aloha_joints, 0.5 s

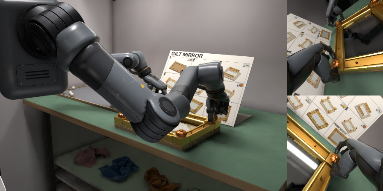R joints 31 36 -31 94 37 -65 17, 656 -170 46, 0 1 -100, 93 37 1, 14, tips 16 25 107, 26 69 109, 6 44 67, -13 41 59. L joints 37 49 -46 105 60 -57 0, 590 104 49, 0 0 -100, -63 78 0, 15, tips 16 -25 107, 26 -69 108, 6 -44 67, -13 -40 59. Torso joints 632. Base. Camera -113 -860 393, 53 81 -25, 84 -55 1
[0.648, 0.848, -0.795, 1.828, 1.048, -0.991, 0.002, 0.16, 0.016, -0.025, 0.107, 0.026, -0.069, 0.108, 0.006, -0.044, 0.067, -0.013, -0.040, 0.059, 0.540, 0.625, -0.540, 1.635, 0.651, -1.126, 0.291, 0.15, 0.016, 0.025, 0.107, 0.026, 0.069, 0.109, 0.006, 0.044, 0.067, -0.013, 0.041, 0.059, 0.632, 0.000, 0.000, 0.000]

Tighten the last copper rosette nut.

[0.943, 0.665, -0.819, 1.320, 1.720, -1.430, -1.258, 0.01, 0.019, -0.041, 0.101, 0.025, -0.053, 0.101, 0.006, -0.045, 0.064, -0.013, -0.042, 0.056, 0.571, 0.332, -0.564, 1.501, -0.035, -1.584, 1.258, 0.00, 0.019, 0.041, 0.102, 0.025, 0.053, 0.102, 0.006, 0.045, 0.063, -0.013, 0.042, 0.057, 0.632, 0.000, 0.000, 0.000]
